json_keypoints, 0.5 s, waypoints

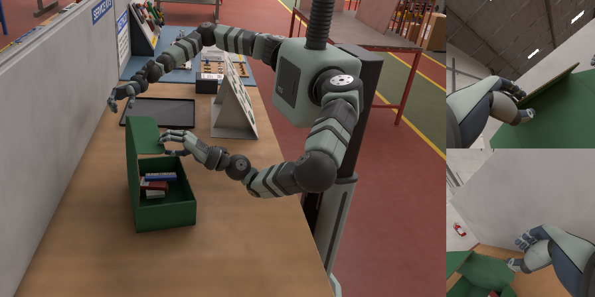R 626 -135 227, 9 94 -34, 100 -10 1, 31, tips 12 17 105, 18 61 106, 3 61 105, -10 62 102. L 537 139 224, 85 -42 -32, -35 1 -94, 29, tips 13 -19 104, 17 -59 105, 5 -61 104, -10 -62 102. Base. Camera 696 1051 747, -29 -82 -49, -95 30 7
{"right": {"points": [614.6, -247.4, 267.6, 600.4, -132.5, 227.1, 651.2, -137.4, 227.4], "thumb": [12.5, 17.2, 104.8], "index": [17.9, 60.6, 105.6], "middle": [3.0, 61.1, 104.9], "ring": [-10.4, 61.6, 102.2]}, "left": {"points": [435.4, 188.8, 262.0, 529.0, 138.9, 200.8, 545.9, 138.4, 246.8], "thumb": [13.3, -18.8, 104.0], "index": [17.4, -59.3, 105.5], "middle": [4.5, -61.4, 104.0], "ring": [-10.3, -61.8, 102.0]}, "base": [0.0, 0.0, 0.000]}

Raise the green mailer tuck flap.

{"right": {"points": [614.3, -245.8, 268.3, 600.2, -130.9, 227.6, 650.8, -135.9, 227.9], "thumb": [12.5, 17.2, 104.9], "index": [17.9, 60.8, 105.6], "middle": [3.0, 60.8, 105.1], "ring": [-10.5, 61.4, 102.1]}, "left": {"points": [434.2, 298.5, 273.8, 512.9, 238.0, 199.1, 543.2, 241.6, 256.0], "thumb": [12.2, -10.8, 104.1], "index": [17.4, -67.6, 105.2], "middle": [3.1, -68.9, 104.9], "ring": [-10.7, -68.9, 101.7]}, "base": [-0.1, 0.1, 0.000]}
